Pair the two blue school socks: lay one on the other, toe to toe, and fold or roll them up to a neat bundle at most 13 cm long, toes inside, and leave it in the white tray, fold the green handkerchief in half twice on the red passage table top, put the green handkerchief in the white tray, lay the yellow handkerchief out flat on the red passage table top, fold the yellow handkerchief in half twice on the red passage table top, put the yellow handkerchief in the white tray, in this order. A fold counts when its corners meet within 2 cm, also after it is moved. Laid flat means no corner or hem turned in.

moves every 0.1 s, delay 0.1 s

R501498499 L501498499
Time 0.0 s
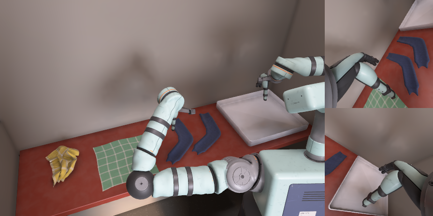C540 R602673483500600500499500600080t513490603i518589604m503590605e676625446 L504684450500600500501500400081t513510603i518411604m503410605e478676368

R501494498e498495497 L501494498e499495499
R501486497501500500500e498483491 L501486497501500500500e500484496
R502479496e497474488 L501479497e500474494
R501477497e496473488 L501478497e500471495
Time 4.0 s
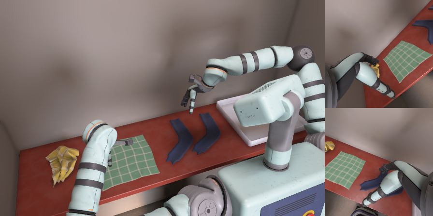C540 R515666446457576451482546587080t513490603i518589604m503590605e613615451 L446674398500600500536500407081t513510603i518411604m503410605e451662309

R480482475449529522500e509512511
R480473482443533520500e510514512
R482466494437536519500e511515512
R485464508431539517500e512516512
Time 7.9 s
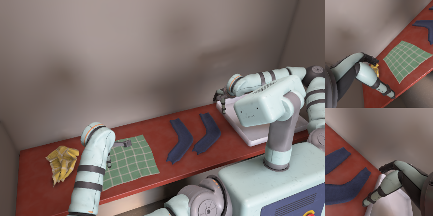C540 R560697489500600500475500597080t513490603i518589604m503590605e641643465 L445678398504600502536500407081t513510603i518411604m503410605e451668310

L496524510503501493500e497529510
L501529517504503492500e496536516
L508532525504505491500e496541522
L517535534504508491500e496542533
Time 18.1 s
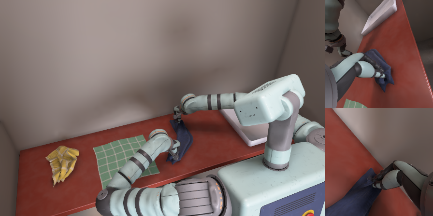C540 R512735504501600499460501592000t511532605i520538604m503542605e590674460 L506735445500600500445500416000t512465606i516454606m502458606e450702366

R500501500 L500500500
hold
hold
R501500501t504522492 L500500499
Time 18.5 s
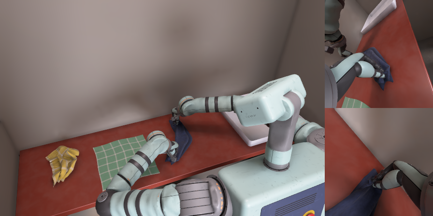C540 R511735504501600500460500592000t511532605i520538604m503542605e590675460 L505735445500600500445500416000t512465606i516454606m502458606e451702366

R501500502t503518494i497495498m501496498 L500499497t502483494i501512496m501506497
R500500502t502506497i498503500m501503499 L499499497t501496498i501503498m501498499
R500500502t502504499i498504501m500501500 L499499497t501499498i501504499m501500499
R501500503t502497499i499510501m500506500 L500499497t500505498i500497499m501494499e501504498
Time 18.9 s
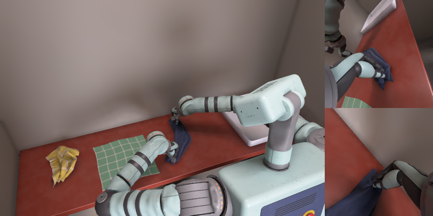C540 R510736504501600500460500592000t510532605i519540605m503544605e589675459 L504736444500600500445500416000t513465606i518453606m503457605e450702365

R501500503t504501499i499508500m500502500 L500499497t500502498i500501499m501497500
R501500503t504497499i499515500m500508500 L500499497t500508499i500495499m501491500
R501500502t503500499i499508498m500504500 L499499498t500504500i500497499m500496500
R501500502t502494499i500507500m500510500 L499499498t500508501i500491499m500492500
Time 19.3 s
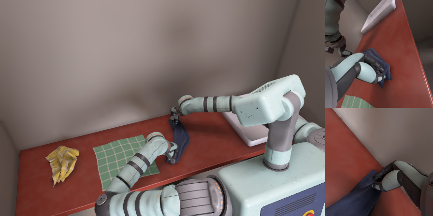C540 R510736506501600500460500592009t513529604i517552605m503549605e588676458 L504736443500600500445500416009t513471604i518450605m504449605e450702364

R501499502i500502500 L499499497t500504500m500497500
R501499502t501489499i500506501m501513500 L499499497t500508500i499489499m500492500
R500498502t501486499i500508500m501515499 L500497497t500509500i499488499m500490500
R501489501t500487499i500507500m501513499 L500489498500499500500i499489499m500489500
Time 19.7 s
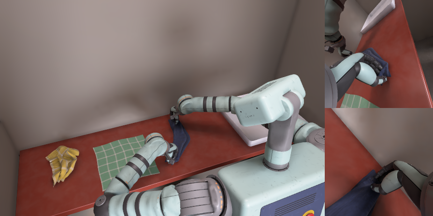C540 R509736507501600500460500592027t514520603i517558605m504562604e587676458 L503735442500600500445500416026t512479604i517438604m504441605e449702362

R502478498500502501500t500489500m500503501 L500480499500498500500t500500501i500499501m500498500
R504470492500508501500t499494501i500506501m499501501 L498472500500494500500t500498500m500504500
R506466485500513500500t499499501m499499501e502478503 L493466500500490500500t500497500m500504500
R509468473500514500500t499502501e505475504 L484463499500488500500i501504501m500504501
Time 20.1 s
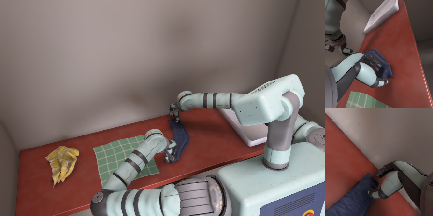C540 R510724504500600500470500595043t514510604i517565606m504567605e589668460 L501724442500600500453500412029t513480605i517437605m504440605e446694364

R511473461500515500500e507477504 L475463499500487500500i501504501
R513478455500515499500e504478501 L469465500500487500500i500504500m500502500
R514482453499515499500e499477498 L467468500500487500500t500498500i500501500
R513483455499515499500e496477495 L467470501500487501500t500499500i500502500
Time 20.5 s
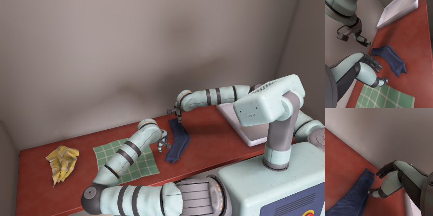C540 R514716488500600501490499599042t513512604i517566606m503567605e591657461 L489711442500600500470500405025t513479604i518441605m504442605e442681359

R512485459499515499500 L470473500500487501500
R510487466499515499500 L475478500500488500500t500501500
R508490473499514499500 L482483500500489500500
R505494484499509500500 L491489500500493501500
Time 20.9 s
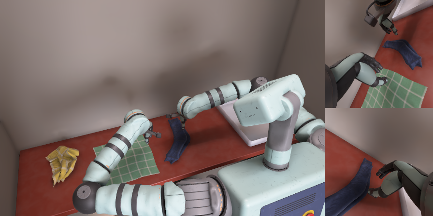C540 R518710472500600501512499599042t513512604i517566606m503567605e588648457 L476701442501600500488500401024t513479604i518442605m504443605e441672355

R503497495 L498495500500497501500
hold
hold
hold
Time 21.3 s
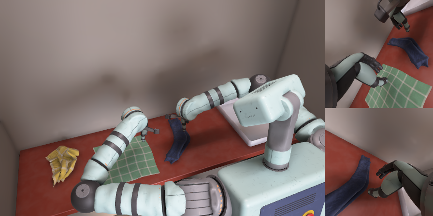C540 R519709470500600500517500598042t513512604i517566606m503567605e587647457 L475699442500600500493500400024t513479604i518442605m504443605e441671355

hold
R502499498
L502499499
hold
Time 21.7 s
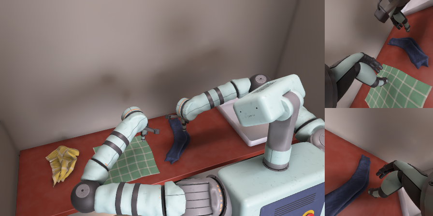C540 R519709469500600500517500598042t513512604i517566606m503567605e587647457 L475699442500600500493500400024t513479604i518442605m504443605e441671355

R502498500
L502498499
hold
R500506499
R497518499
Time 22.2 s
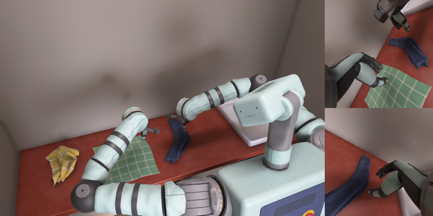C540 R519710469500600500517500598042t513512604i517566606m503567605e587647457 L475699442500600500493500400024t513479604i518442605m504443605e441671355

R495530499
R494538500
R495539500
R497535499
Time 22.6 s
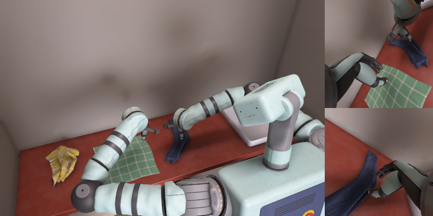C540 R516727469500600499517500598042t513512604i517566606m503567605e583659456 L475699442500600500493500400024t513479604i518442605m504443605e441671355

R499528499
R500519499
R501511499
R502504499
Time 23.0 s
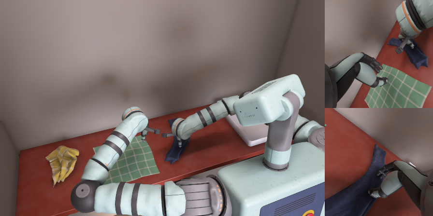C540 R515736469500600500517500598041t513512604i517566606m503567605e581665455 L475699442500600500493500400024t513479604i518442605m504443605e441671355

R502502499500500500500
Ri501500500
Rm500500501
Rt500505501i500495500m500496501
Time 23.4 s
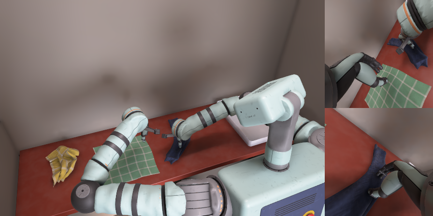C540 R516736469500600501517499598041t513512604i518566605m503566605e581665455 L475699442500600500493500400024t513479604i518442605m504443605e441671355

hold
Ri500495500m500495500
Rt500505500i500494500m500495500
Rt500506499i500494500m500495500
Rt500507499i500494500m500495500
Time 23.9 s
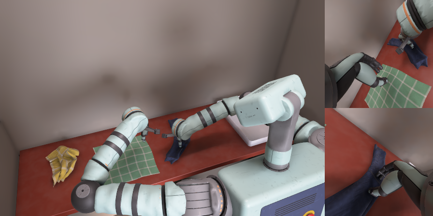C540 R515736469500600500517500598033t513515605i517561606m503561605e581665455 L475699442500600500493500400024t513479604i518442605m504443605e441671355

Ri500494499m500495500
Rt500505500i500493500m500495500
Rt500504500m500496500
Rt500504500i500495500m500496500
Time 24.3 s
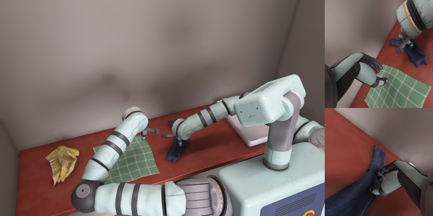C540 R516736470500600501517499598022t513520605i517555606m504555605e581665455 L475699442500600500493500400024t513479604i518442605m504443605e441671355

Rt500505500i500493500m500496501
Rt500505500i500493500m500496501
Rt500505500i500493500m500496501
Rt500506500i500492499m500495500
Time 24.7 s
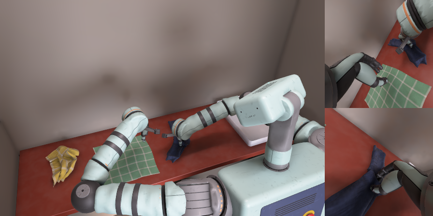C540 R516736470500600501517499598013t513524605i517549606m504550605e581665455 L475699442500600500493500400024t513479604i518442605m504443605e441671355

Rt500506500i500492499m500494500
R501503498t500507500i500492498m500494500
Rt500508499m500495500
Rt501503499i500497499m500494500
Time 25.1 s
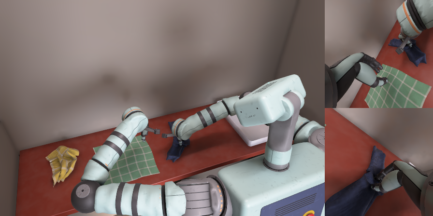C540 R515736469500600500517500598004t512526606i518543606m504544606e581665455 L475699442500600500493500400024t513479604i518442605m504443605e441671355

Rt501506498i500497499m500499499
Rt501513496i499492497m500497498
Rt502519494i498489495m500496497
Rt502523492i498487494m500494497
R502498499
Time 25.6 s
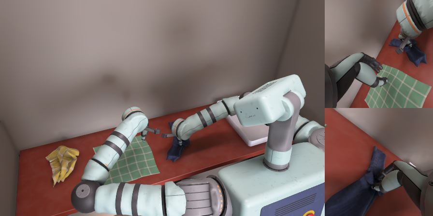C540 R515736469500600500517500598003t512527605i516542605m503543605e581665455 L475699442500600500493500400024t513479604i518442605m504443605e441671355

R502490499
R502480500t503521493
R502470500
R502462498
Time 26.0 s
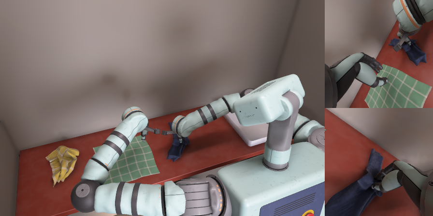C540 R516728470500600500517500598002t512528605i519542605m503543605e582660456 L475699442500600500493500400024t513479604i518442605m504443605e441671355

R501456498
R501453499
R501452500
R501452500
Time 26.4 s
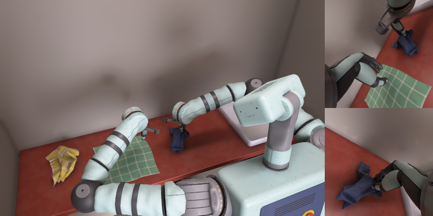C540 R515708469500600500517500598002t512528605i519542605m503543605e584647455 L475699442500600500493500400024t513479604i518442605m504443605e441671355

R501451499e502478495
R501454499
R502459500
R502470499
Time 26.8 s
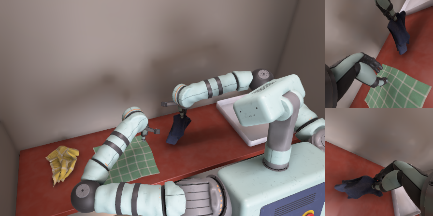C540 R515689469500600500517500598002t512528605i519542605m503543605e586636452 L475699442500600500493500400024t513479604i518442605m504443605e441671355

R501486499
hold
hold
hold
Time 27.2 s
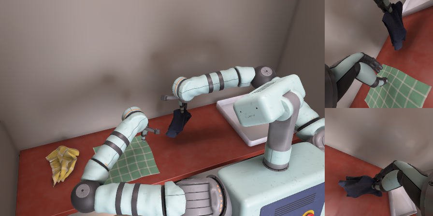C540 R515685469500600500517500598002t512528605i519542605m503543605e586634452 L475699442500600500493500400024t513479604i518442605m504443605e441671355

hold
hold
R502499500
R502499500
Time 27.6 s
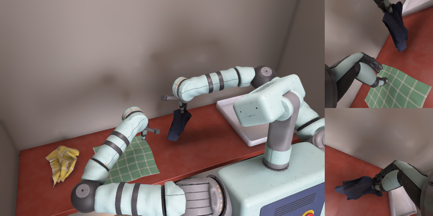C540 R515685469500600500517500598002t512528605i519542605m503543605e586634452 L475699442500600500493500400024t513479604i518442605m504443605e441671355

hold
hold
hold
hold
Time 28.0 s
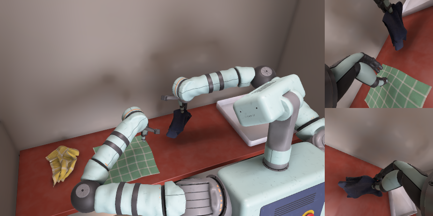C540 R515686469500600500517500598002t512528605i519542605m503543605e586635452 L475699442500600500493500400024t513479604i518442605m504443605e441671355

hold
hold
hold
hold
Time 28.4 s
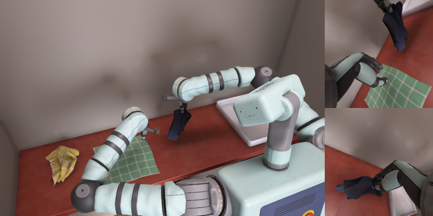C540 R515686469500600500517500598002t512528605i519542605m503543605e586635452 L475699442500600500493500400024t513479604i518442605m504443605e441671355

hold
hold
hold
hold
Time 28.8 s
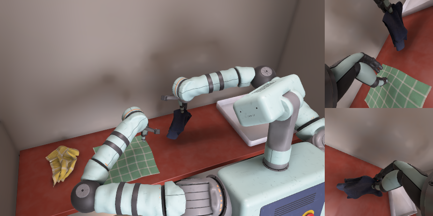C540 R515686469500600500517500598002t512528605i519542605m503543605e586635452 L475699442500600500493500400024t513479604i518442605m504443605e441671355

hold
R518498503500499498500
R536498507500498496500
R545498509499497495500
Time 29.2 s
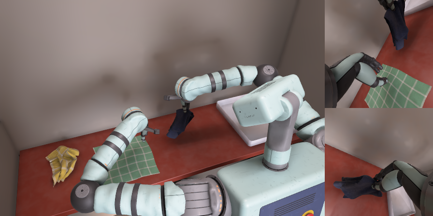C540 R523685471503600500516499599002t512528605i519542605m503543605e593633455 L475699442500600500493500400024t513479604i518442605m504443605e441671355

R549498510499497495500e538496515
R551498510500498495500e542498514
R551497510500498494500e541499511
R550497510499498494500
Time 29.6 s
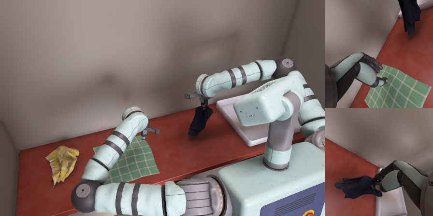C540 R545685476510599500512498599002t512528605i519542605m503543605e611631460 L475699442500600500493500400024t513479604i518442605m504443605e441671354

R550498510499498494500
R551498510499498494500
R551498510499498495500
R551498511500497495500e546507499
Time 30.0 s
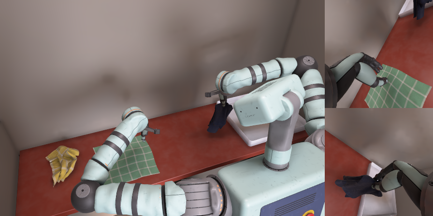C540 R567685480518598500508499600002t512528605i519542605m503543605e631630461 L475699442500600500493500400024t513479604i518442605m504443605e441671354

R551497511500497494500e544510497
R550497510499498494500e544511494
R550498510499498495500e542510490
R550499510500498494500
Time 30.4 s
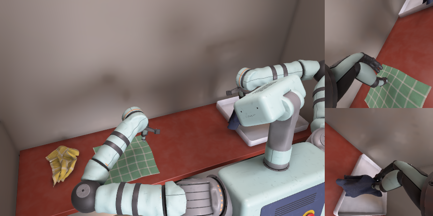C540 R589685486525597500504499600002t512528605i519542605m503543605e652634458 L475699442500600500493500400024t513479604i518442605m504443605e441671354

R549497510500498494500
R549498510500498495500
R550498510500497495500
R550498510500497494500
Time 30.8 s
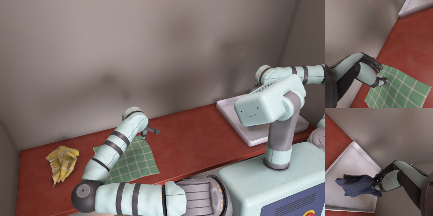C540 R611684490533595501500499600002t512528605i519542605m503543605e671638449 L475699442500600500493500400024t513479604i518442605m504443605e441671354

R549499510500498494500
R548500510500498495500
R548502511500498495500
R545509514
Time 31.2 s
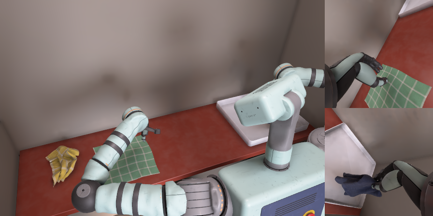C540 R633685496540592502496500600001t512528605i519542605m503543605e684641437 L475699442500600500493500400024t513479604i518442605m504443605e441671354

R538517517
R525524518
R512528518
R503525520
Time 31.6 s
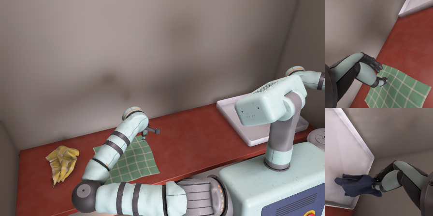C540 R646695504541591502496500600001t512528605i519542605m503543605e687644433 L475699442500600500493500400024t513479604i518442605m504443605e441671355

R498520524500499500500
R497518525
R498517526
R498517526
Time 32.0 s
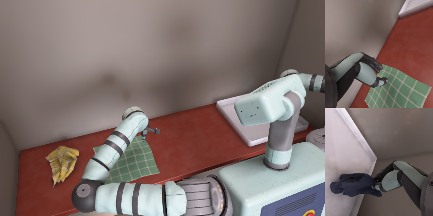C540 R645704515541591501495501600001t512528605i519542605m503543605e682648441 L475699442500600500493500400024t513479604i518442605m504443605e441671355

R497517526
R497518526
R497517525e484510519
R497514521e484508517
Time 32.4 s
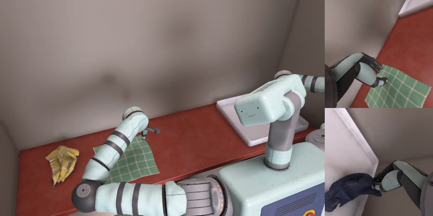C540 R645713527541591501495501600001t512528605i519542605m503543605e676652449 L475699442500600500493500400024t513479604i518442605m504443605e441671354

R498510514
R499505500
R499500485
R500500475
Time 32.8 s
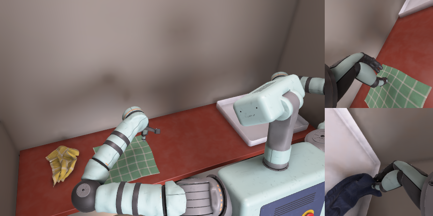C540 R644716528541591502495500600001t512528605i519542605m503543605e675653450 L475699442500600500493500400024t513479604i518442605m504443605e441671355

R500502471
R499505471
R497507472
R496509474
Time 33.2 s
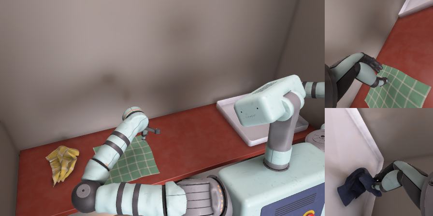C540 R644719516541591503495499600001t512528605i519542605m503543605e680652445 L475699442500600500493500400024t513479604i518442605m504443605e441672355

R497512475
R498515476
R498516479
R499515485
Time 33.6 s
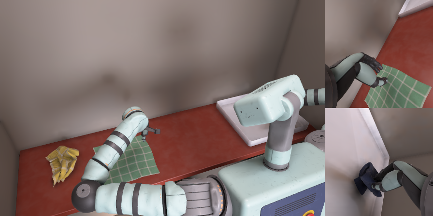C540 R642726506541591502495500600001t512528605i519542605m503543605e682653443 L475699442500600500493500400024t513479604i518442605m504443605e441672355

R500512490
R500507494
R500501497
hold
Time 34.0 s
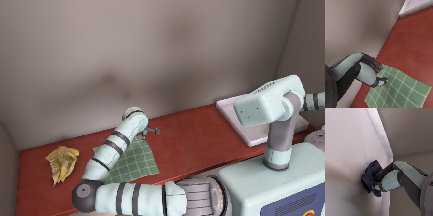C540 R642730503541591502495500600001t512528605i519542605m503543605e682654443 L475699442500600500493500400024t513479604i518442605m504443605e441672355

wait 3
R500498500
R499498500
hold
hold
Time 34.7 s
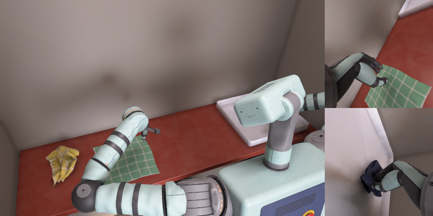C540 R642730503541591502495500600001t512528605i519542605m503543605e682654443 L475699442500600500493500400024t513479604i518442605m504443605e441672355

hold
Rt502518494i498490496m501496498
Rt501507497i499501499m501505499
Rt501494499i500515501m501514500
Rt501489499i500518500m501515499
Rt501487500i499517499m500513500
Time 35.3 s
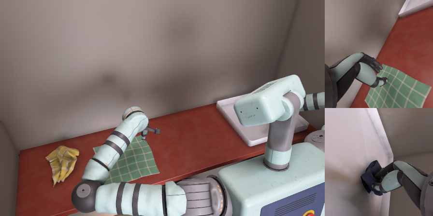C540 R642730503541591502495500600016t513525604i519553606m504554605e682654443 L475699442500600500493500400024t513479604i518442605m504443605e441672355

Rt500492500i499509499m500507500
Rt500497500i499503499m500502500
hold
R500494499i500499500
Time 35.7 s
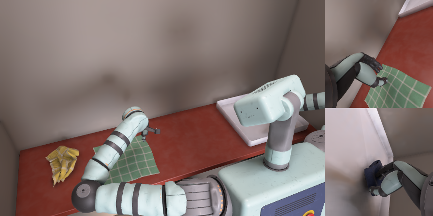C540 R642730503541591502495500600031t513517604i517561605m504561605e682654443 L475699442500600500493500400024t513479604i518442605m504443605e441672355

R501487499500499502500t500501500
R501481499499496505500t500504500i500496500m500497500
R500475500498493509500t500505500i500499500m500499500
R499470503497491512500t500501500i500499500
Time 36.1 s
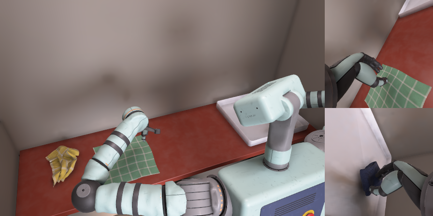C540 R642722504533594503489501599026t513520604i518559605m504559605e685650438 L475699442500600500493500400024t513479604i518442605m504443605e441672355

R497467507497491513500t500502500i500499500m500499500
R495468512498491513500t500508498i500494499m500497499
R493472514498491513500t500501500i501500500m500500501
R493477514497490512500t500506499i500497500m500498500
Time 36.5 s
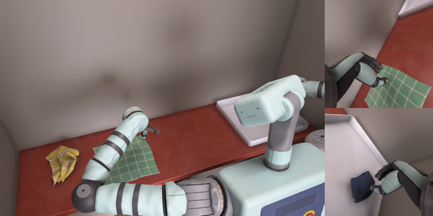C540 R639709508514599502475502597019t513525603i518556605m504558605e688646432 L475699442500600500493500400024t513479604i518442605m504443605e441672355

R494481513497490512500t500496501i500502501m500500501
R496487510499493510500
R499493504
hold
